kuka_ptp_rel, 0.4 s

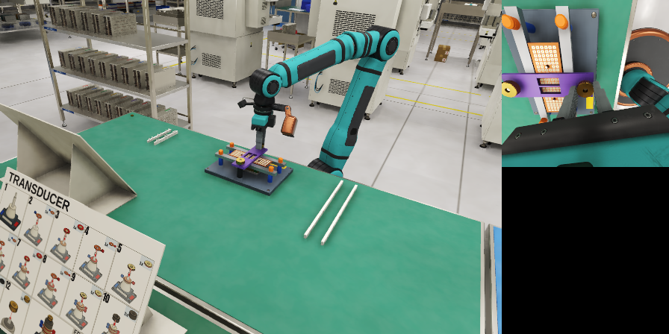R joints 48 -22 127 0 75 -130, 304 -268 887, 0 0 -100, -99 14 0, 29. Camera 1453 -149 1460, -86 -11 -50, -16 99 6

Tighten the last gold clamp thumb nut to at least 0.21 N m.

PTP_REL {A1 -0.03, A2 -0.16, A3 0.12, A4 -0.09, A5 -0.29, A6 47.42}
GRIP(0.2)
